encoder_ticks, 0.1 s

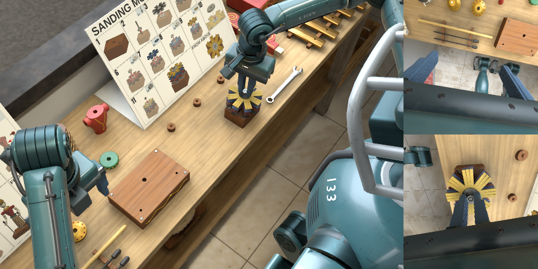R joints 111 44 -112 107 -78 79 139, 443 -190 105, 0 -1 -100, 99 17 0, 12. L joints 111 60 -86 95 103 -111 38, 442 332 254, 0 0 -100, 0 -100 0, 110. Torso joints 254. Base. Camera 93 438 952, 34 -44 -83, -77 -63 2
3307,2548,775,3262,1163,2951,3629,12,3309,2733,1068,3133,3220,789,2480,110,254,0,0,2048

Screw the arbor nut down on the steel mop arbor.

3306,2550,774,3264,1161,2950,3629,8,3309,2733,1068,3133,3220,789,2480,110,254,0,0,2048
